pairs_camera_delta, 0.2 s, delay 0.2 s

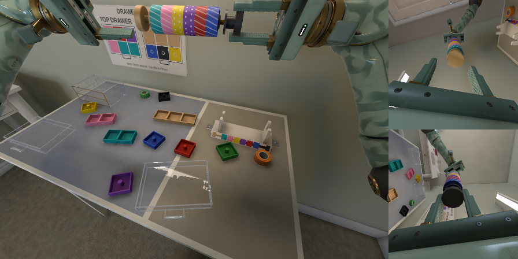R 80 -197 271, -99 -10 10, -3 -57 -82, 38. L -151 -226 292, 99 9 -9, 6 31 95, 66. Base. Head 8 45. Camera 389, 0 -71 -70

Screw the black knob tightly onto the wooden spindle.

R: position x=+0 y=+0 z=+0 rotation rx=-0.1 ry=-0.2 rz=+0.2 grip=-9 | L: position x=+24 y=+4 z=+1 rotation rx=+1.8 ry=+0.0 rz=-0.7 | base forward=+0 left=+0 turn_left=+0.0
